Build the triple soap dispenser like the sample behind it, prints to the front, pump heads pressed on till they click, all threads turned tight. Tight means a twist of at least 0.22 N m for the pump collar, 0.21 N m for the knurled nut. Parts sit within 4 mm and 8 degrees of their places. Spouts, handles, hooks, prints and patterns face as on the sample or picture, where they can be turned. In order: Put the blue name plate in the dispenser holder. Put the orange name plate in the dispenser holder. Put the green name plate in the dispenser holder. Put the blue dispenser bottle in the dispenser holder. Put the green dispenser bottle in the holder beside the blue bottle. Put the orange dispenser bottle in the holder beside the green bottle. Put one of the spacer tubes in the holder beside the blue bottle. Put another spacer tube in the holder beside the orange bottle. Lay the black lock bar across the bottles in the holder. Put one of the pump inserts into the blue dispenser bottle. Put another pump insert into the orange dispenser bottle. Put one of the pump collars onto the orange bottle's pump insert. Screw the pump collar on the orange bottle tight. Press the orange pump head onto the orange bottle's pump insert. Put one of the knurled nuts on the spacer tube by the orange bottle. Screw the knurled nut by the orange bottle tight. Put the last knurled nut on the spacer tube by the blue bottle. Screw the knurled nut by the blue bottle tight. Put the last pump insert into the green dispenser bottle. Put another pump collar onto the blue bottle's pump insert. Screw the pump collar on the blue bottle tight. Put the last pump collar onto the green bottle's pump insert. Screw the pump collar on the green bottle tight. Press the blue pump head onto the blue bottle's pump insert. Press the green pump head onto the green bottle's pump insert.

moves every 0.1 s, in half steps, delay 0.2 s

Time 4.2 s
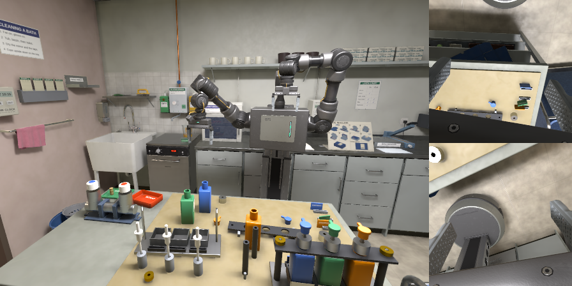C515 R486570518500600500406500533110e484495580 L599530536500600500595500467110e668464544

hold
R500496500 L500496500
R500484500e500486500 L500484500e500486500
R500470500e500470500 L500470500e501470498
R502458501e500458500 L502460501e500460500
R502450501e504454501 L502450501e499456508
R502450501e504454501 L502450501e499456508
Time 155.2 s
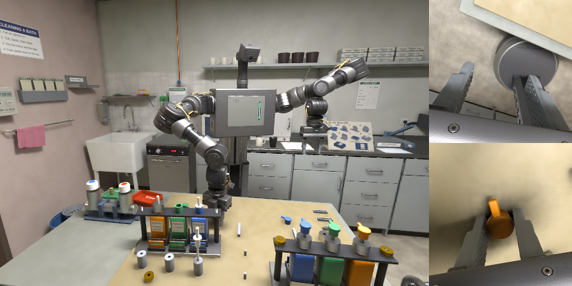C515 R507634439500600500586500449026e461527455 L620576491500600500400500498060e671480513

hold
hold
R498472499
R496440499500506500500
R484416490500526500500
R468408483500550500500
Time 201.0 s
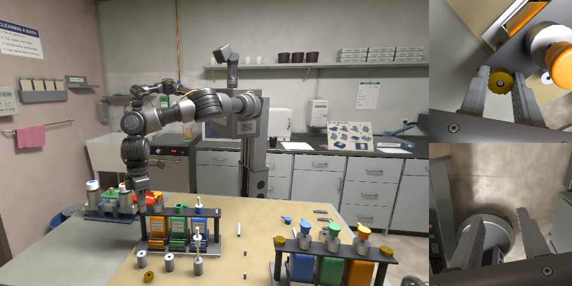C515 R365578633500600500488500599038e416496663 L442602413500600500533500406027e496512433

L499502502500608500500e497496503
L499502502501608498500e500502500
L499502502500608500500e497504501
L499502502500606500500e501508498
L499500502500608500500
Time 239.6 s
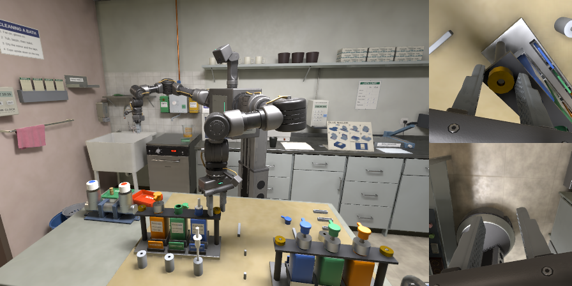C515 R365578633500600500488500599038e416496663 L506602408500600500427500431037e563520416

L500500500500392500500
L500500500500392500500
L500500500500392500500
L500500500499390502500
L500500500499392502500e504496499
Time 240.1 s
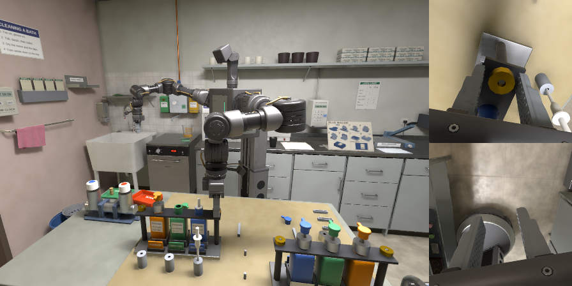C515 R365578633500600500488500599038e416496663 L506602407500600500521500402037e563521416

L502498501500392500500
L500498500500392500500
L500500500500406500500
L500500500502432501500
L500500500502462501500
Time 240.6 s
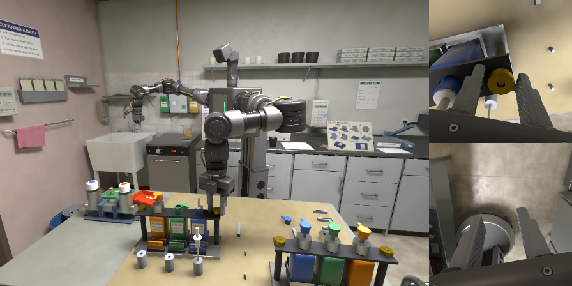C515 R365578633500600500488500599038e416495663 L506602407500600499593500463037e563521416

L500500500500484500500
hold
hold
L499500502500502500463
hold
hold
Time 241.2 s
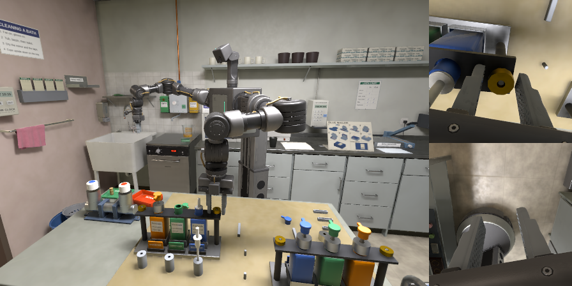C515 R365578633500600500488500599038e416495663 L506602407500600500598500481037e563521416

hold
hold
hold
L500500500499506502500
L500502500499522502500
L500502500500548500500
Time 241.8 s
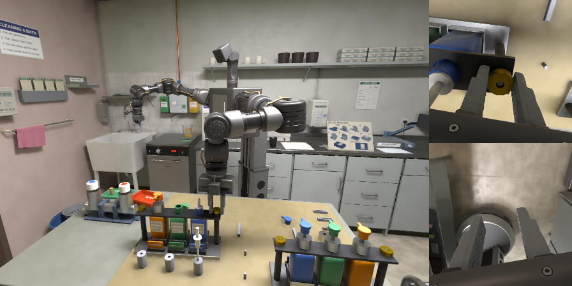C515 R365578633500600500488500599038e416495663 L506602408500600500598500480027e564521416

L498502499500578500500
L498502499500600500500
Re501500498 L497502501500608500500e500494500
L497502501500608500500
L497502501500610500500
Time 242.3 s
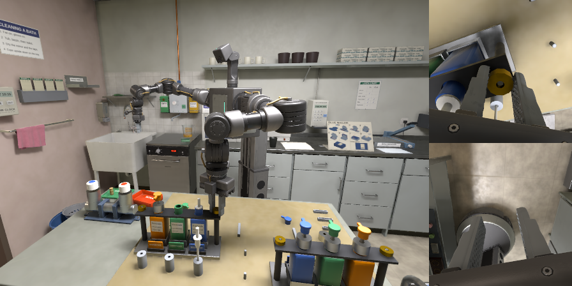C515 R365578633500600500488500599038e416495663 L507602407500600500566500425027e564521416

L497502501500610500500
L497502501500608500500
L497502503500608500500
L497502503500610500500
Re500500500 L497500503500610500500e498494499
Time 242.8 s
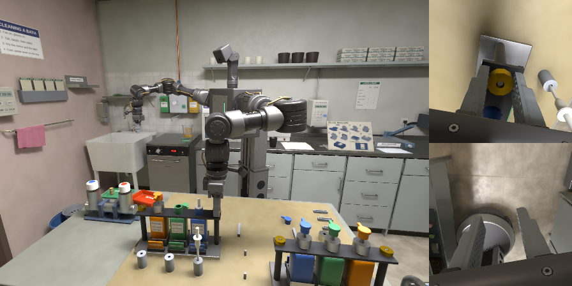C515 R365578633500600500488500599038e416495663 L507602407500600500471500404027e564521416

L499500504500608500500
L499500504500610500500
L499500504500610500500
L498500506500608500500
L499500504500608500500
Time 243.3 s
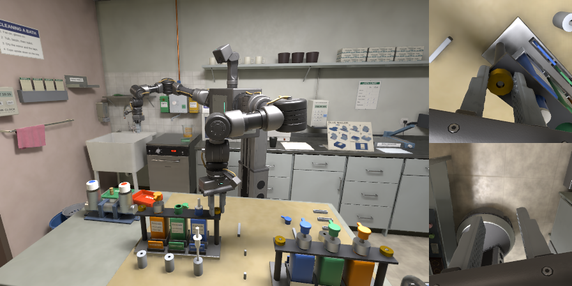C515 R365578633500600500488500599038e417495663 L506602407500600500403500476027e564520416

L499500504500608500500
Re500502500 L501500504500610500500e498494499
L501500504500610500500
L501500504500610500500
L501500504500610500500
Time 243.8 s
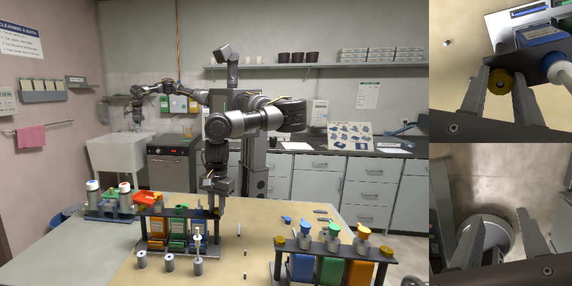C515 R365578633500600500488500599038e417496663 L506602407500600500428500570027e564520416

L501500504498608499500
L501500503498610499500
L501500503500610500500
L501500503500610500500
L501500503500610500500e499494502
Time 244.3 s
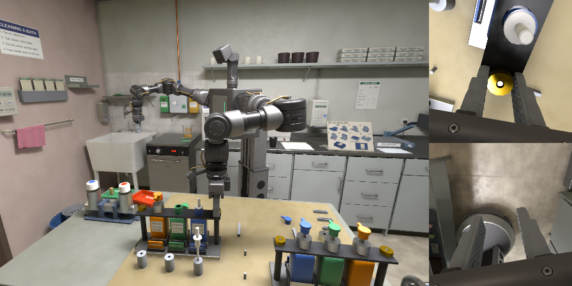C515 R365578633500600500488500599038e417496663 L506602407500600500522500598027e564520416

L502500501500608500500
L502500501500608500500
L500500500498586499500
L500500500500544500500
hold
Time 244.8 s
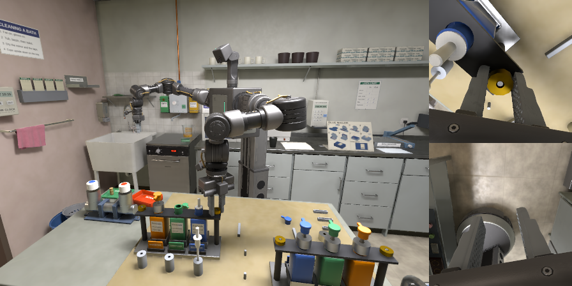C515 R365578633500600500488500599038e416495663 L506602408500600500594500534027e563520416

hold
L500500500500500500510
hold
hold
hold
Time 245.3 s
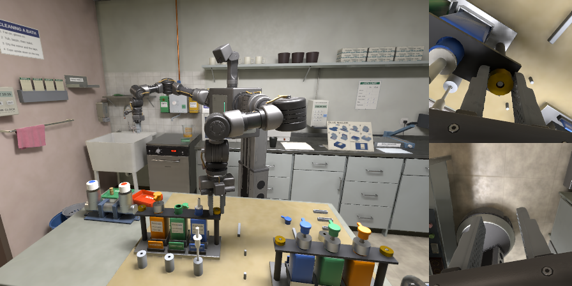C515 R365578633500600500488500599038e416495663 L506602408500600500597500522034e563520416

L500498500500494500500
L500498500500458500500
L500500500500418500500
L502500501500396500500
L500500500500392500500
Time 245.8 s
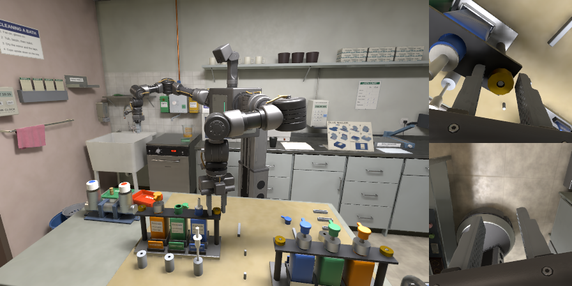C515 R365578633500600500488500599038e416495663 L506602407500600500590500543037e563520416

Re501500498 L500500500500392500500e500494500
L500500500500392500500
L499498502500392500500
L502500501500392500500
L500500500500392500500
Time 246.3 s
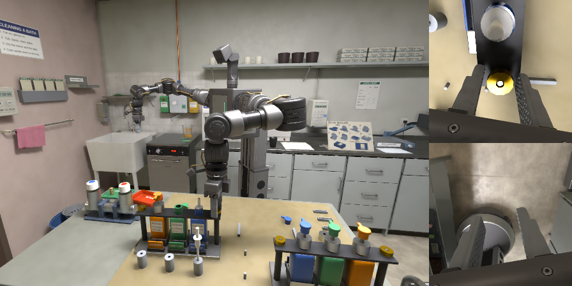C515 R365578633500600500488500599038e417495663 L506602407500600500511500599037e563520416

L500500500500392500500
L500500500500392500500
L502500501500394500500
L500500500500390500500
Re500500500 L500500500500392500500e498494499
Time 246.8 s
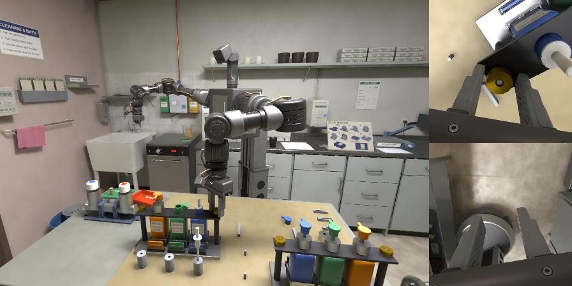C515 R365578633500600500488500599038e417495663 L506602407500600500421500562037e564521416

L500500500500392500500
L499498502500392500500
L500500500500392500500
L500500500500392500500
L500500500500392500500
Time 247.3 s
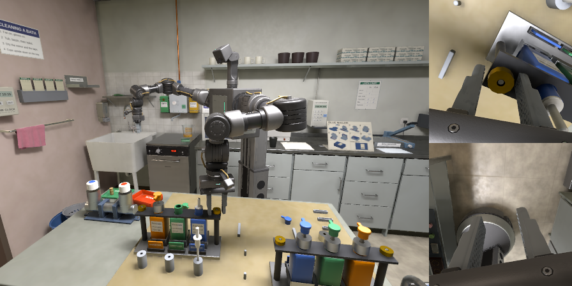C515 R365578633500600500488500599038e417495663 L506602408500600500407500464037e564520416

L500500500500392500500
L500500500500392500500
L502500501500392500500
L500500500500392500500e500496500
L500500500500392500500
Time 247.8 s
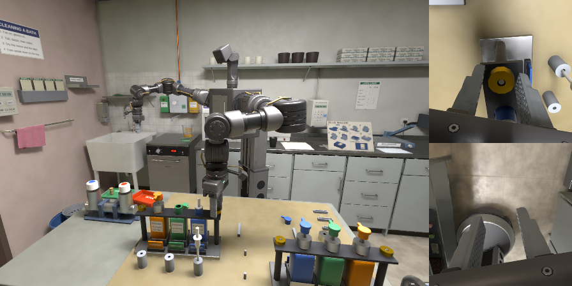C515 R365578633500600500488500599038e417495663 L506602408500600500482500402037e564521416

L500498500500392500500
L502500501502392501500
L500500500502394501500
L500500500500396500500
L500500500500418500500
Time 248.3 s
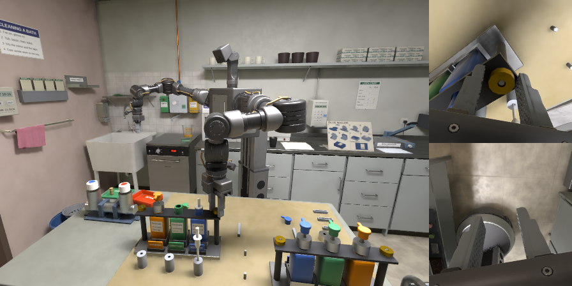C515 R365578633500600500488500599038e416495663 L506602407500600500574500433037e564521416

L500500500500448500500
L500500500500474500500
hold
hold
L499500502500502500463
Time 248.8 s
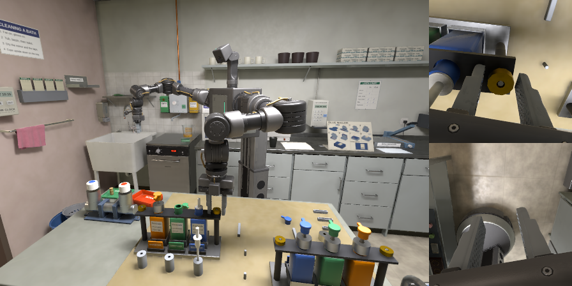C515 R365578633500600500488500599038e416495663 L506602407500600500598500482037e564522416

hold
hold
hold
hold
hold
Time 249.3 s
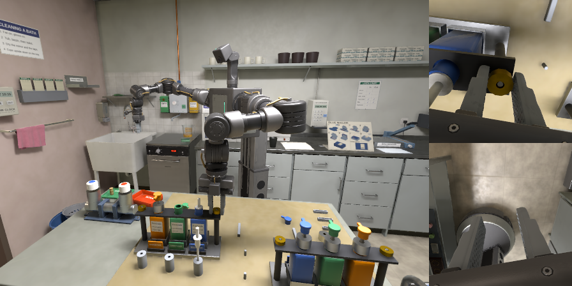C515 R365578633500600500488500599038e416495663 L506602408500600500598500481027e564522416

hold
L500500500499514502500
Re502500501 L500500500499532502500e502492501
L500500500500562500500
L498500499500592500500
L498500499500604500500
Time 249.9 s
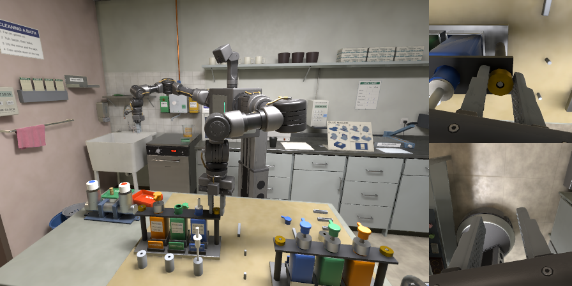C515 R365578633500600500488500599038e417495663 L506602407500600500590500456027e564521416

L497500501500608500500
L497500501500608500500
L497500501500610500500
L497500501500608500500
L497500501500608500500
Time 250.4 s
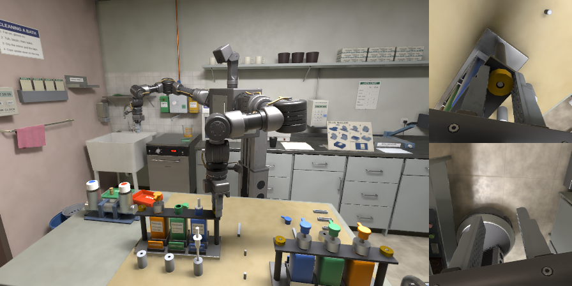C515 R365578633500600500488500599038e417495663 L507602407500600500511500401027e564521416

Re500500500 L497500503500608500500e498494499
L497500503500608500500
L497500503500608500500
L499500504500608500500
L499500504500608500500
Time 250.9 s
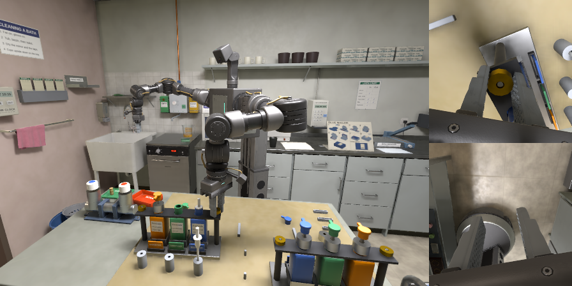C515 R365578633500600500488500599038e417495663 L506602407500600500421500438027e564520416

L499500504500610500500
L499500504500610500500
Re500500500 L499500504500610500500e498494499
L501500504500608500500
L501500504500610500500
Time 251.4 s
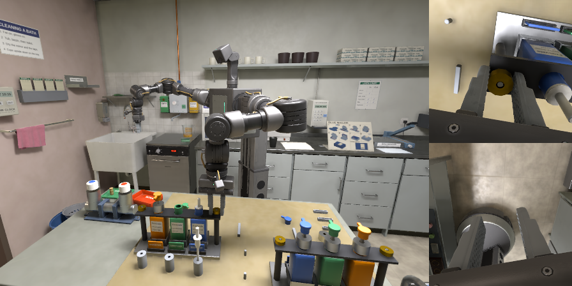C515 R365578633500600500488500599038e417495663 L506602407500600500406500535027e564520416

L501500504500608500500
L501500504500610500500
L501500504498608499500
L501498503498608499500
L501498503500608500500
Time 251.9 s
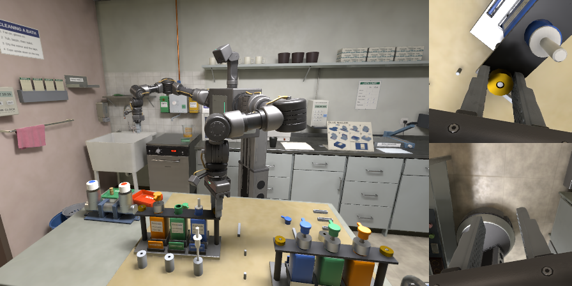C515 R365578633500600500488500599038e417495663 L506602407500600500481500598027e564520416

Re500502500 L501498503500610500500e498492499
L501498503500608500500
L502498501498608499500
L502498501498606499500
L502498501500604500500
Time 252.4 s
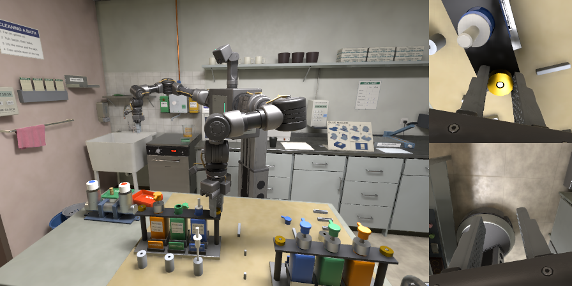C515 R365578633500600500488500599038e417495663 L506602407500600500574500567027e563519416

L500498500500568500500
L500498500500524500500
L500498500500504500500
hold
L500498500500500500511
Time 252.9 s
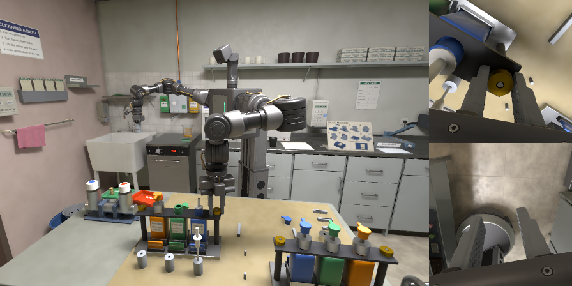C515 R365578633500600500488500599038e417495663 L506602408500600500597500523027e564520416

hold
hold
hold
L500500500500494500500
L500500500500460500500
L500500500500418500500
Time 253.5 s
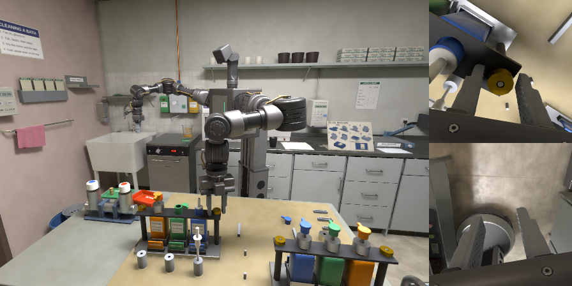C515 R365578633500600500488500599038e417495663 L506602407500600500597500524038e564520416

L502500501500398500500
L502500501500392500500
L500500500500390500500e499496502
L500500500500392500500
L499500502500394500500
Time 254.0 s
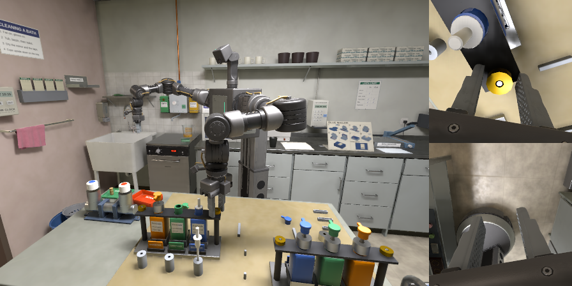C515 R365578633500600500488500599038e417495663 L506602407500600500549500587038e564520416

L500500500500392500500
L500500500500392500500
L500500500500392500500
L500500500500392500500
L500498500500392500500e503496499
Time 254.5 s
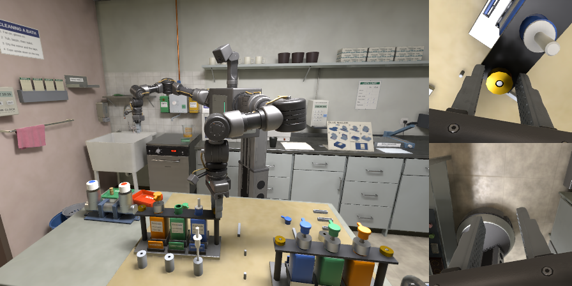C515 R365578633500600500488500599038e416495663 L506602407500600500461500592038e563520416

L500498500500392500500
L500500500500392500500
L502502501500392500500
L500500500500392500500
L500500500500392500500
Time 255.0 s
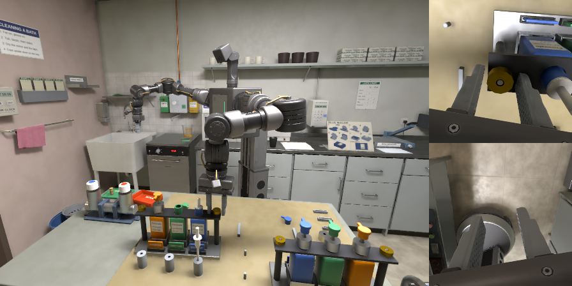C515 R365578633500600500488500599038e416495663 L506602407500600500400500504038e564521416

L500498500500394500500
Re501500498 L500500500500392500500e498494499
L499500502500392500500
L499498502500392500500
L502500501500394500500
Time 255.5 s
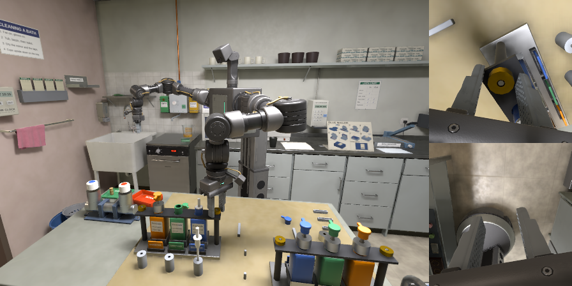C515 R365578633500600500488500599038e417495663 L506602407500600500444500417038e564520416

L501500498500392500500
L500500500500392500500
L500498500500392500500
L502500501502392501500
L500500500502392501500
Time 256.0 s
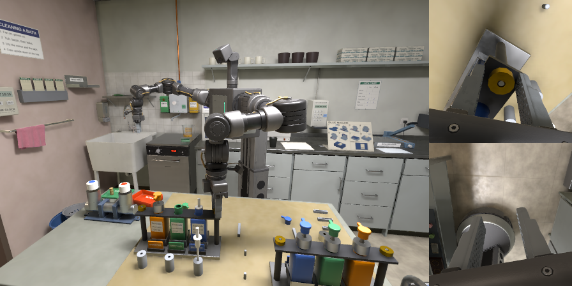C515 R365578633500600500488500599038e417495663 L506602407500600499542500409038e564521416

L500500500500396500500e500496500
L500500500500420500500
L499500502500448500500
L499500502500474500500
hold
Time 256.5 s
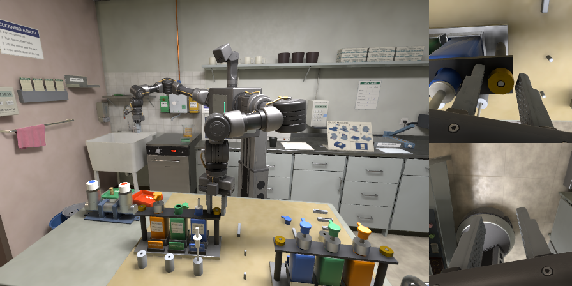C515 R365578633500600500488500599038e417495663 L506602407500600500597500474038e564521416

hold
L502500501500500500463
hold
L500500500
hold
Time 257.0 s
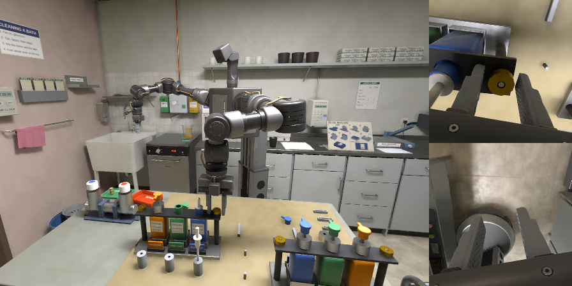C515 R365578633500600500488500599038e417495663 L506602408500600500598500481027e564521416

L498500499500504500500
L498500499500516500500
L498502499500532500500
L498502499500562500500
L498502499500592500500
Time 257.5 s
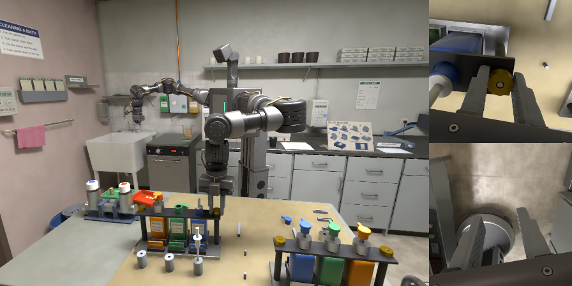C515 R365578633500600500488500599038e417495663 L506602408500600500596500473026e564521416

L498502499500606500500
L498502499500608500500
L497502501500610500500
Re501500498 L497502501500610500500e498492499
L497502501500610500500
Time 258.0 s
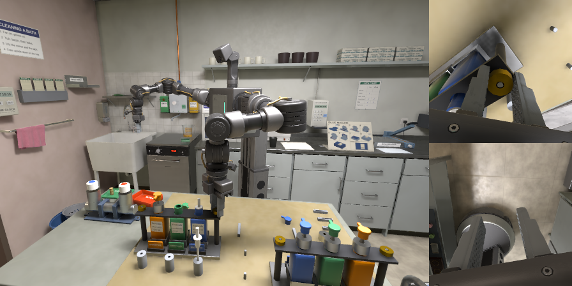C515 R365578633500600500488500599038e417495663 L507602407500600500541500409026e564521416

L497502501500610500500
L497500503500608500500
L497500503500608500500
L497500503500610500500
L496500505500610500500
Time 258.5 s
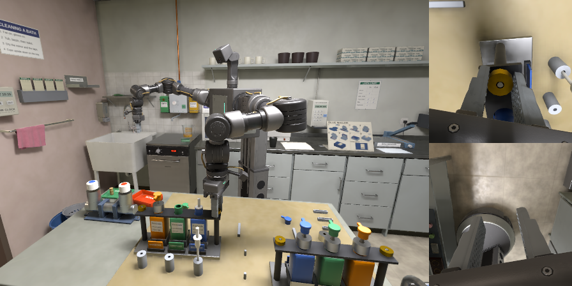C515 R365578633500600500488500599038e417495663 L507602407500600500444500417026e564521416

L498500506500610500500
L498500506500610500500
L498500506500610500500e502494501
Re499510504 L498500506500610500500
L500500506500610500500
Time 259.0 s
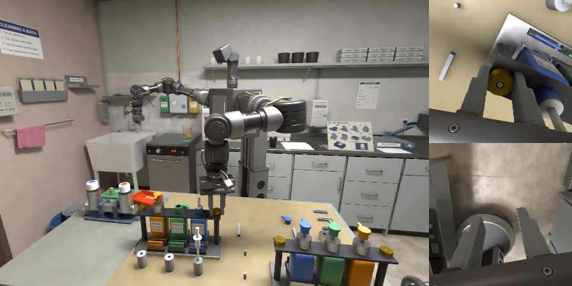C515 R365578633500600500488500599038e417495663 L506603407500600500400500506026e563520416

L501500504500610500500
L501500504500610500500
L501500504500608500500
L501500504501608498500e498494499
L501500503501610498500
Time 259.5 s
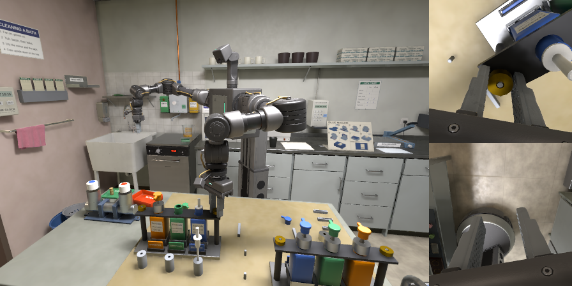C515 R365578633500600500488500599038e416496663 L506603407500600500452500588026e564521416

L501500503500610500500
L501500503500608500500
L502500501500608500500
L502500501500608500500
L502500501500608500500
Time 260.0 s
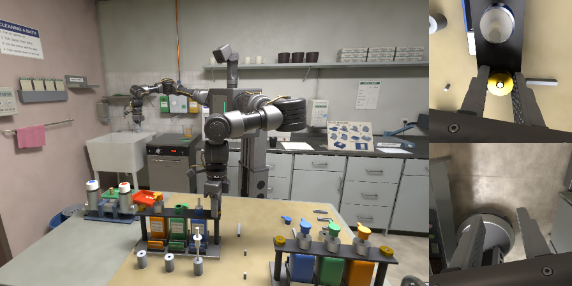C515 R365578633500600500488500599038e416496663 L506603407500600500550500586026e564520416

Re500502500 L502500501498604499500e498492499
L500500500498568499500
hold
L500500500500504500500
L500500500500502500500
